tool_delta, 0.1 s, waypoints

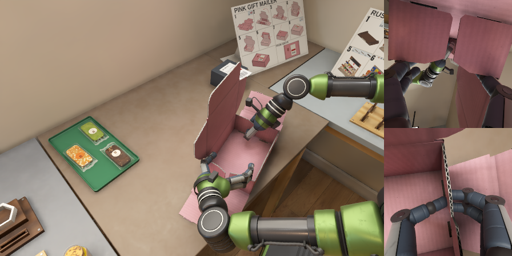R 207 672 639, -29 89 34, 56 -13 82, 0, tips 0 -8 129, 12 8 130, -12 7 130. L 116 609 451, 52 23 83, -86 10 51, 98, tips 0 57 146, 12 -59 146, -12 -58 147. Base. Camera 692, 1 72 70, 100 -1 0

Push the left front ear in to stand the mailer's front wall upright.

R500500501500500500500t500504498i500497497m500493495 L509499503501499496504t500505499i500502501m500499500 B500500500
